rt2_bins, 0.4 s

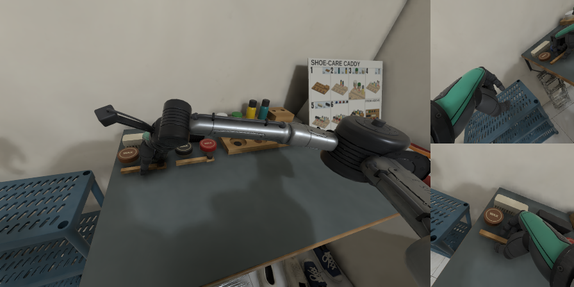R 549 46 15, 0 37 -93, 100 1 0, 11, tips 15 28 124, 15 65 125, 6 44 75, -10 40 66, -21 39 60. L 432 328 160, 23 -15 -96, -95 16 -25, 14, tips 15 -26 124, 15 -68 125, 6 -43 74, -10 -40 66, -21 -39 60. Base. Head -17 22. Camera 195 -27 325, 77 -27 -58, -29 -96 7

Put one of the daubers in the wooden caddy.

0 128 128 128 128 128 128 252 127 134 128 129 122 128 128 128 128 128 128 128 128 128 128 128 128 128 128 128 128 217 128 128 128 128 128 128 128 128 128 128 128 128 128 128 128 128 128 128 128 128
